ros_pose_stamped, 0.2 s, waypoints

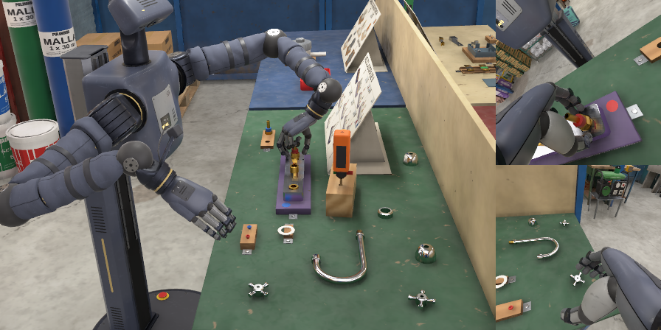R 410 -425 173, 20 46 -86, 92 -40 0, 70, tips 15 4 125, 21 89 125, 4 89 125, -13 89 121, -27 90 109. L 458 174 64, 0 1 -100, 94 33 0, 38, tips 16 -20 124, 23 -73 125, 6 -73 125, -10 -41 65, -21 -39 59. Base. Camera 825 -1475 838, -27 86 -43, 96 28 -6
right_pose: {position: {x: 0.4101, y: -0.4251, z: 0.1730}, orientation: {x: -0.807, y: -0.530, z: -0.218, w: 0.143}}
right_gripper: {position: 0.0700}
right_thumb: {thumb_x: 0.0151, thumb_y: 0.0042, thumb_z: 0.1246}
right_index: {index_x: 0.0209, index_y: 0.0892, index_z: 0.1254}
right_middle: {middle_x: 0.0037, middle_y: 0.0893, middle_z: 0.1254}
right_ring: {ring_x: -0.0128, ring_y: 0.0895, ring_z: 0.1214}
right_little: {little_x: -0.0275, little_y: 0.0897, little_z: 0.1090}
left_pose: {position: {x: 0.4578, y: 0.1742, z: 0.0641}, orientation: {x: -0.580, y: -0.815, z: -0.003, w: 0.000}}
left_gripper: {position: 0.0380}
left_thumb: {thumb_x: 0.0157, thumb_y: -0.0198, thumb_z: 0.1241}
left_index: {index_x: 0.0235, index_y: -0.0728, index_z: 0.1250}
left_middle: {middle_x: 0.0060, middle_y: -0.0729, middle_z: 0.1255}
left_ring: {ring_x: -0.0096, ring_y: -0.0408, ring_z: 0.0655}
left_little: {little_x: -0.0213, little_y: -0.0392, little_z: 0.0592}
base: {forward: 0.0000, left: 0.0000, turn_left: 0.000}

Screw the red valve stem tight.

right_pose: {position: {x: 0.4098, y: -0.4245, z: 0.1734}, orientation: {x: -0.807, y: -0.530, z: -0.218, w: 0.142}}
right_gripper: {position: 0.0703}
right_thumb: {thumb_x: 0.0151, thumb_y: 0.0045, thumb_z: 0.1246}
right_index: {index_x: 0.0208, index_y: 0.0888, index_z: 0.1254}
right_middle: {middle_x: 0.0037, middle_y: 0.0888, middle_z: 0.1254}
right_little: {little_x: -0.0274, little_y: 0.0909, little_z: 0.1088}
left_pose: {position: {x: 0.4569, y: 0.1745, z: 0.0640}, orientation: {x: -0.526, y: -0.851, z: 0.002, w: 0.000}}
left_gripper: {position: 0.0302}
left_thumb: {thumb_x: 0.0147, thumb_y: -0.0238, thumb_z: 0.1251}
left_index: {index_x: 0.0235, index_y: -0.0688, index_z: 0.1260}
left_middle: {middle_x: 0.0060, middle_y: -0.0689, middle_z: 0.1255}
left_ring: {ring_x: -0.0096, ring_y: -0.0408, ring_z: 0.0657}
left_little: {little_x: -0.0211, little_y: -0.0393, little_z: 0.0592}
base: {forward: -0.0002, left: 0.0000, turn_left: 0.000}
